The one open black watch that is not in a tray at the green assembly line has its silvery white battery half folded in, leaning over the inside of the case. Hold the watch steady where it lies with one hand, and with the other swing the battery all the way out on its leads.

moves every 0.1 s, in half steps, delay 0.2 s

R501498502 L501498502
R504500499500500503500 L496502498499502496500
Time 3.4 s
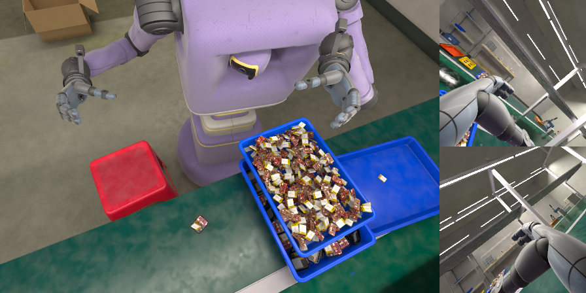C561 R437613333587492452452470418082t517489604i526592607m507592607e437652437 L556588320418501442442500582082t517511604i526408607m507408607e629642374

R510502493501500504500 L488506494499506488500
R516506485500500507500 L479514489498510481500
R523512480500502510500 L474522482498514474500
R528516474500502513500 L469526479499516468500
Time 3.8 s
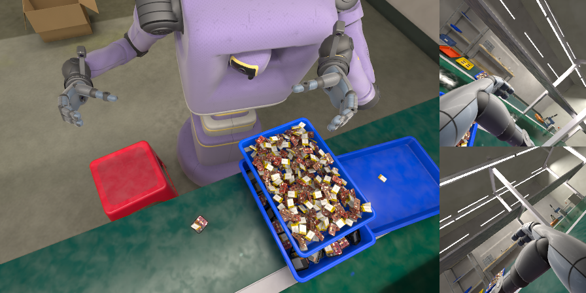C561 R438614332587494452452469418082t517489604i526592607m507592607e436652436 L554590319417505445445503583082t517511604i526408607m507408607e630641374

R533516470501500514500 L467526480497516467500
R533518467501500514500 L467528480497516467500e514464482
R533518467501502517500 L469528479497516467500
R534518469501502517500 L469528479499516468500
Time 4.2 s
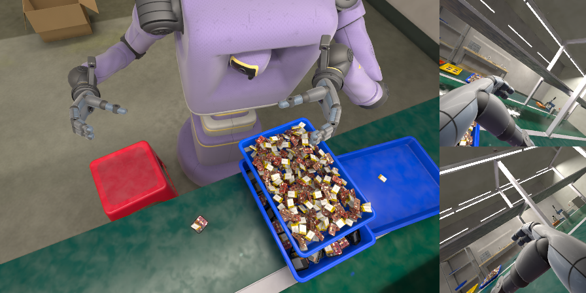C561 R444618325587503451455465418082t517489604i526592607m507592607e434653433 L547597314414524455458516589082t517511604i526408607m507408607e632637372

R534520469501502514500 L470530480499516468500
R531520469501500514500 L470530480499518468500
R531520469502500516500e458482474 L470530480497518467500
R533520467502502516500e453476471 L468532481497516467500
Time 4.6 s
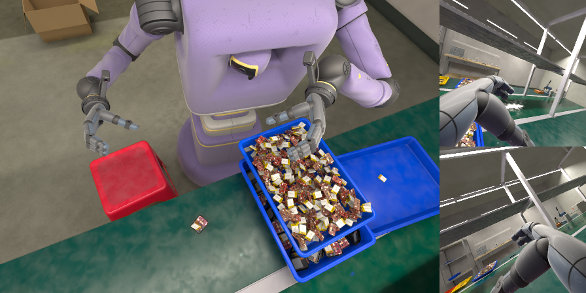C561 R452624317586514450459460418082t517489604i526592607m507592607e429652429 L541604309418545465474526593082t517511604i526408607m507408607e633629367

R534520469501502514500e455478467 L469532483499516468500
R534520469501502514500e464484462 L472534483499516468500
R533520470501500517500e480500457 L474534482497516467500
R533520470501500517500e504522456 L474534482497516467500
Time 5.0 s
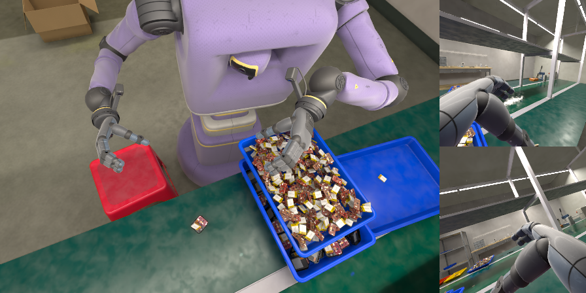C561 R459629310583524450463457418082t517489604i526592607m507592607e420648423 L534613305427564475494531595082t517511604i526408607m507408607e631622362

R531524469502502516500 L472536483499516468500
R531522469501502514500 L473536485499516468500
R531522469499502516500 L475538487499516468500e471466479
R531524469501502517500 L476538485496516468500
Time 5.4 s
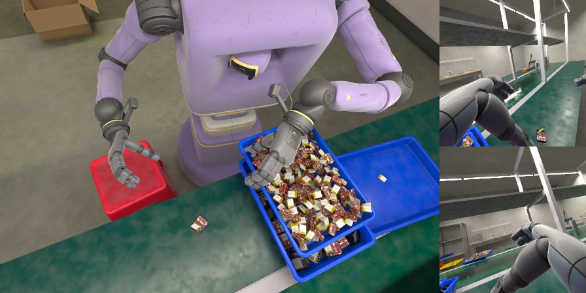C561 R466635302579535449468453418082t517489604i526592607m507592607e420652414 L528622301443580482514531594082t517511604i526408607m507408607e626614357

R533524470502502516500 L478540487496516468500
R533524470502502516500 L478542487499516468500
R531524471502500516500 L479542489499516468500
R531524471501500517500 L480542490497516467500
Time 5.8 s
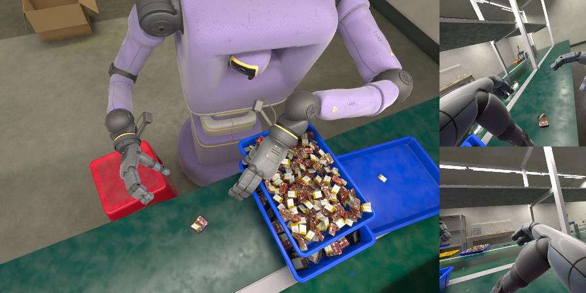C561 R473641295574544449473450418082t517489604i526592607m507592607e428659405 L523632297462591486533527590082t517511604i526408607m507408607e619608352

R531526471499502516500 L482544489497516467500
R531528471501502514500 L482544489499516468500
R531528471502502516500 L483546491499516468500e447486490
R529528473502502516500 L484546492497516467500e444488492
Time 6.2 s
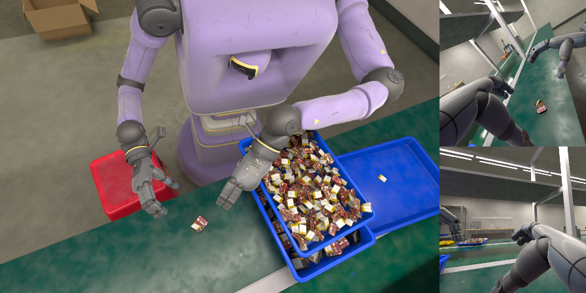C561 R480647288568553449478448418082t517489604i526592607m507592607e435664398 L519642294484598488550518585082t517511604i526408607m507408607e609604349

R526526475501500514500 L486544491496516468500e445502497
R521522479500500513500 L488542494497516470500e447518500
R519518483500502510500 L489540496499514473500e450522503
R516514488500502507500 L493532498499512478500e460514503
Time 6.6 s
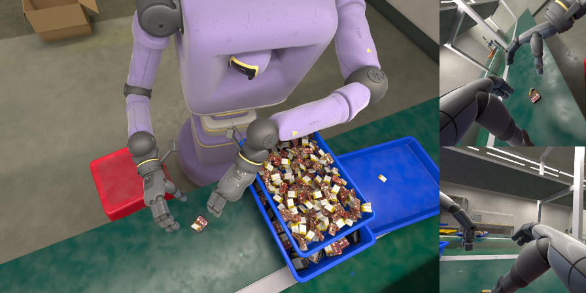C561 R486654282561561449484446417082t517489604i526592607m507592607e441666391 L516653292507599487563506578082t517511604i526408607m507408607e597602347

R512510493499500506500 L494522499498508484500e468514504
R508506497 L498514501498504491500
L500504503499502496500
hold
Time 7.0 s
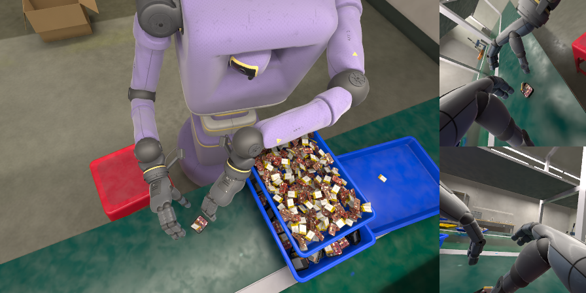C561 R489658279557564449486446417082t517489604i526592607m507592607e445667388 L515660291521597486569496572082t517511604i526408607m507408607e589606348

L501496502
hold
R501496502501500502500
hold
L501496504
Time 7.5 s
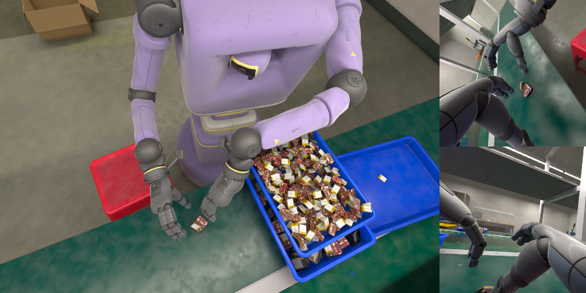C561 R489658279557564449486446417082t517489604i526592607m507592607e445667388 L515660291522596485569495572082t517511604i526408607m507408607e588606348

hold
L502496503
hold
L502496503
R501498502 L501500502
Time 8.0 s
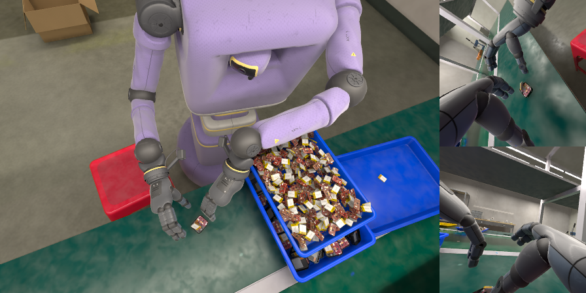C561 R489658279557565449486446417082t517489604i526592607m507592607e445667388 L515660291522596485569495572082t517511604i526408607m507408607e588606348

R506506495 L499510498
R512516489 L495524494e485528507
R515522483 L494534492e480540510
R517524482 L495540494e478536511
R516520485 L496536495500500503500
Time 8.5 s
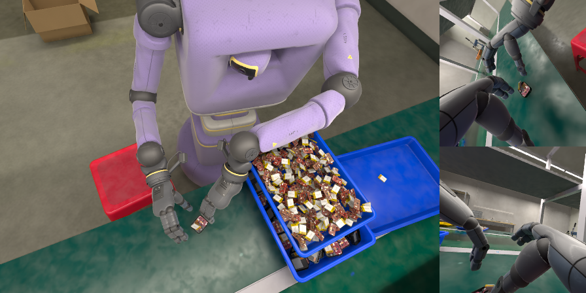C561 R490661277557565449486446417082t517489604i526592607m507592607e446668387 L514664290522597486569495572082t517511604i526408607m507408607e586609348

R513518488 L497530500
R510512490 L500522500
R508506494 L501512502
L502504503
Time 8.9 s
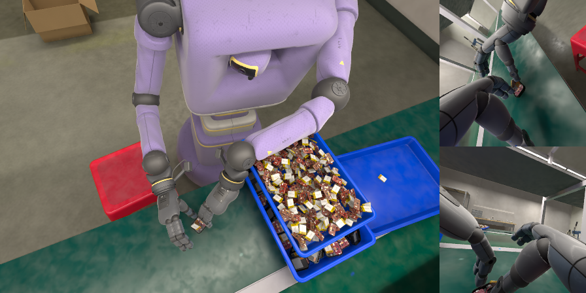C561 R493666273557565449487446417082t517489604i526592607m507592607e449668384 L513672288521597486569496572082t517511604i526408607m507408607e583615350

R501498502
L501498502
hold
hold
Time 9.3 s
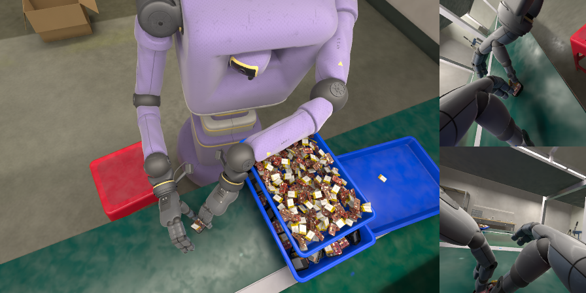C561 R494667272557564449486446417082t517489604i526592607m507592607e450668384 L513674288521597486569496572082t517511604i526408607m507408607e582616351

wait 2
R502496503
R502494503
hold
R501496504497500500500
hold
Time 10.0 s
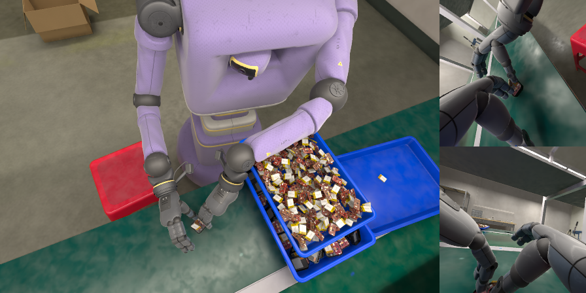C561 R494667272557565449487446417082t517489604i526592607m507592607e450668384 L513674288521597486569496572082t517511604i526408607m507408607e582616351

R501496502500500500500
hold
L502500503
L502504503
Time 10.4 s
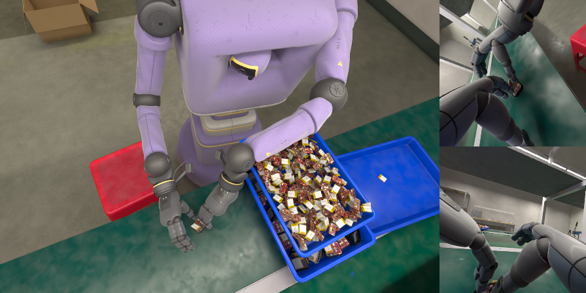C561 R494666272557564448486445417082t517489604i526592607m507592607e449668384 L513674288521597486569496572082t517511604i526408607m507408607e582616351

L502504503
L501502502
L501502502
hold
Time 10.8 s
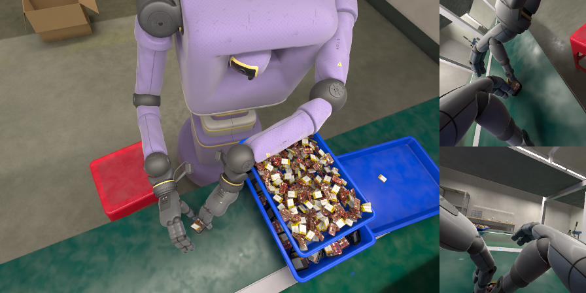C561 R494666272557564448486446417082t517489604i526592607m507592607e450668384 L513675288521597486569496572082t517511604i526408607m507408607e582617351

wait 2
R501498502 L502500503
R502500499
R501500494
R498500491 L502500503
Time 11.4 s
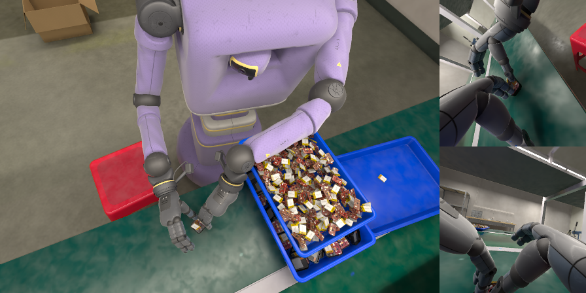C561 R494666272557564448486446417082t517489604i526592607m507592607e450668384 L513675288521597485569496572082t517511604i526408606m507408606e582617351

R498498491 L502502503
R501496492
R501494492
R501494492
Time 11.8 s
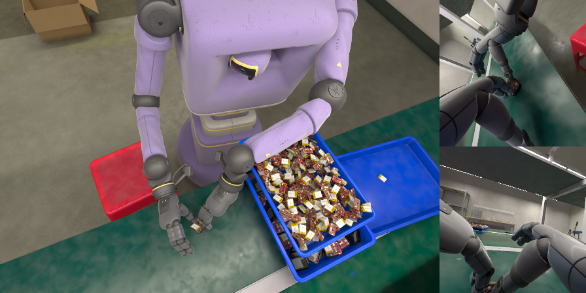C561 R493667270557564448486446417082t517489604i526592607m507592607e449668382 L513676288520597485569497572082t517511604i526408606m507408606e582617351

R501494492
R501492492
R500492493
R500494493
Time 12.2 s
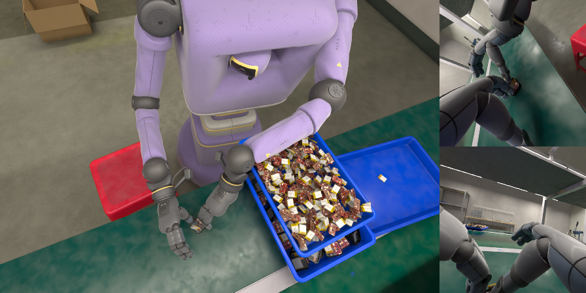C561 R493667268557564448486446417082t517489604i526592607m507592607e449667380 L513676288520597485569497572082t517511604i526407606m507407606e582617351

R501494492
R501494492 Li500501501
R501494492 Li500502501
R501496492
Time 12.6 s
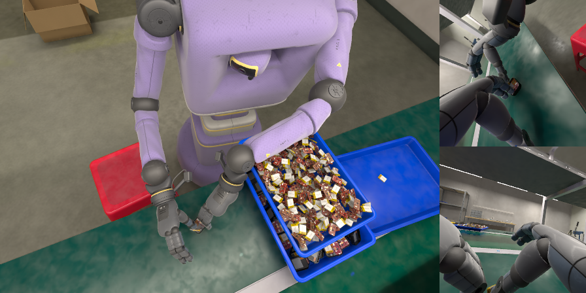C561 R493666266557564448486446417082t517489604i526592607m507592607e449667377 L513676288520597485569497572082t517511604i526407606m507407606e582617351

R501496492
R500496490
R500498490
R501500492
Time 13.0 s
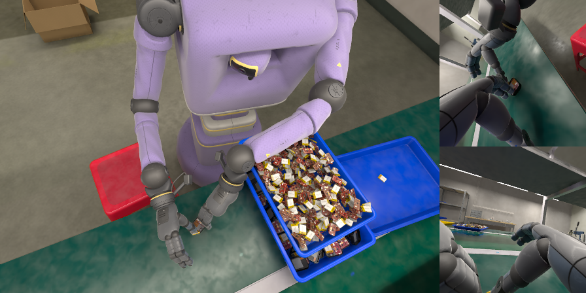C561 R493666264557564448486446417082t517489604i526592607m507592607e449666375 L513676288520597485569497572082t517511604i526407606m507407606e582617351

R501500494
R501500494 Li500503501
R501500494
R502500496
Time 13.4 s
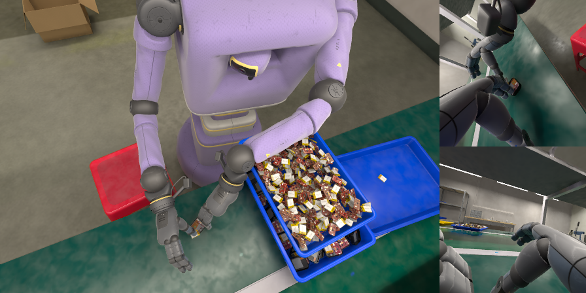C561 R493666261557564448486445417082t517489604i526592607m507592607e449666373 L513676288520597485569497572082t517511604i526407606m507407606e582617351

R502500499
R503500500
R503502500
R501496502
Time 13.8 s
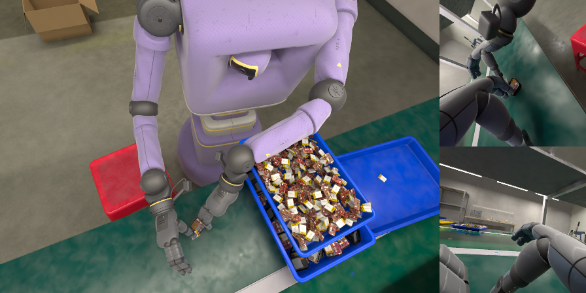C561 R493667260557564448486445417082t517489604i526592607m507592607e449665372 L513676288520597485569497572082t517511604i526408607m507408607e582617351

hold
hold
L502502503
hold
Li500503500
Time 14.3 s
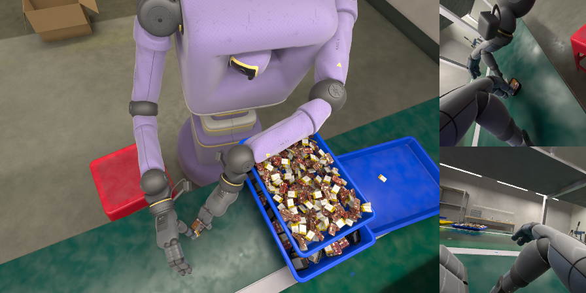C561 R493667260557564448486446417082t517489604i526592607m507592607e449665372 L513676288520597485569497572082t517511604i526408607m507408607e582617351

hold
hold
hold
Li500503501
hold
hold
hold
hold
hold
hold
hold
hold
hold
hold
hold
hold
Li500502501
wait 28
Li500503500
hold
hold
R500492500
R497482502 Li500503501
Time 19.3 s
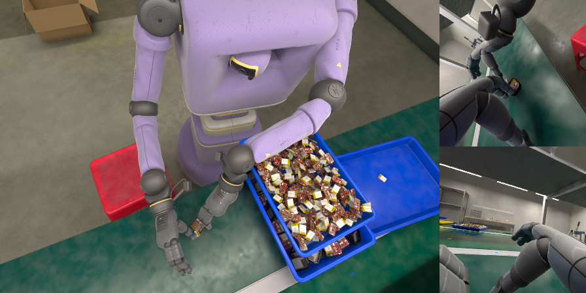C561 R493667260557564448486446417082t517489604i526592607m507592607e449665372 L513676288520597485569497572082t517511604i526408606m507408606e582617351

R492468503 L502494503
R486460505 L504484505
R476450508 L502468506i500502501
R467444515 L502452506i500499500
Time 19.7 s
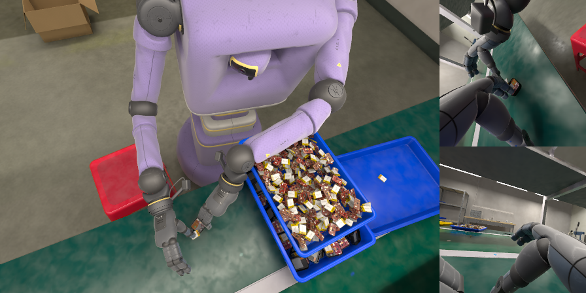C561 R492663260557564448486446417082t517489604i526592607m507592607e448665372 L513675288520597485569497572082t517511604i526409607m507409607e582617351

R460444520 L502440509
R455448524 L504430515
R453452528 L506426521
R452454529 L508426527e523462490
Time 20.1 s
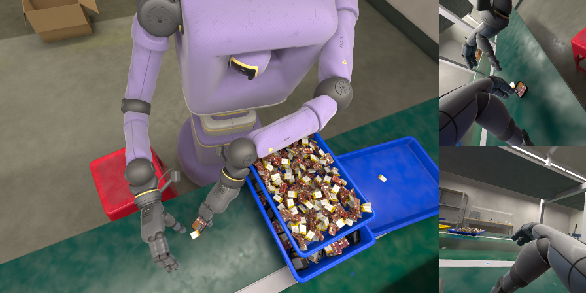C561 R485652262557564448486446417082t517489604i526592607m507592607e442663372 L513666289521597485569496572082t517511604i526409607m507409607e584613350

R453460528 L509432531e521462491
R456466528 L510440533
R464472525 L509454531
R473478518 L507466525
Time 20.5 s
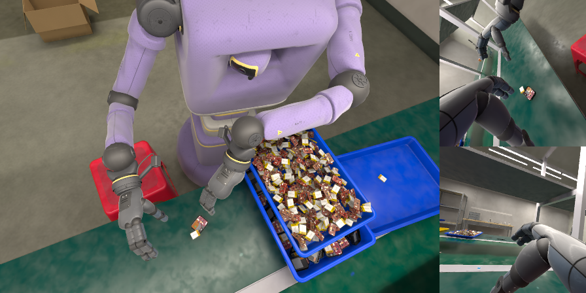C561 R474643268557564448486445417082t517489604i526592607m507592607e432659375 L514651294521597485569496572082t517511604i526408607m507408607e590605348

R484488512 L505478516
hold
hold
hold
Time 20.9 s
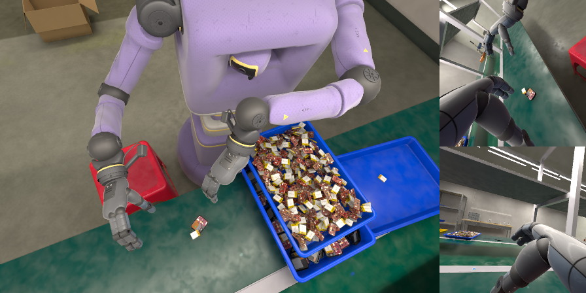C561 R467639272557564448486446417082t517489604i526592607m507592607e426656379 L515644299521597486569496572082t517511604i526408607m507408607e593602347

hold
hold
hold
hold
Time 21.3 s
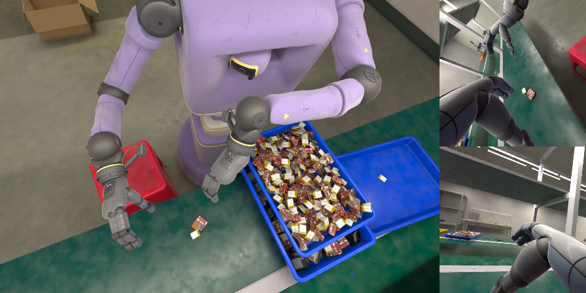C561 R467639272557564448486446417082t517489604i526592607m507592607e426656379 L515643299521597486569496572082t517511604i526408607m507408607e593602347

hold
hold
hold
hold
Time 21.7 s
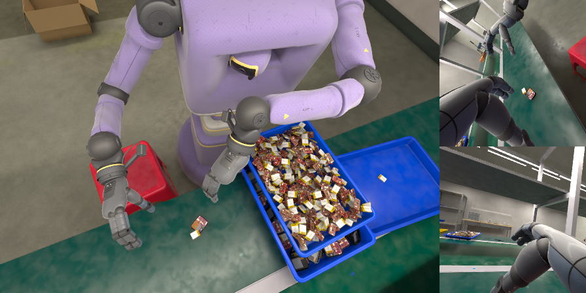C561 R467639272557564448486446417082t517489604i526592607m507592607e426656379 L515644299521597486569496572082t517511604i526408607m507408607e593602347

done
